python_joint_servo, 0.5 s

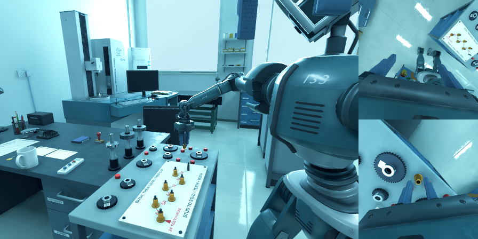R joints 79 99 -104 94 -89 64 -125, 287 -580 38, 0 1 -100, -87 -50 -1, 30. L joints -11 140 46 96 144 -103 40, 341 240 492, 0 0 -100, 0 -100 0, 110. Torso joints 418. Base. Camera 462 427 445, -14 -96 -26, -99 14 0
right.servo_j([1.373, 1.735, -1.819, 1.648, -1.561, 1.125, -2.188])
right.gripper.move(0.030)
left.servo_j([-0.199, 2.451, 0.811, 1.678, 2.510, -1.805, 0.698])
left.gripper.move(0.110)
torso.move(0.418)
base.move(0.000, 0.000, 0.000)

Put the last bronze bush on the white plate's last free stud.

right.servo_j([1.352, 1.718, -1.843, 1.633, -1.557, 1.079, -2.188])
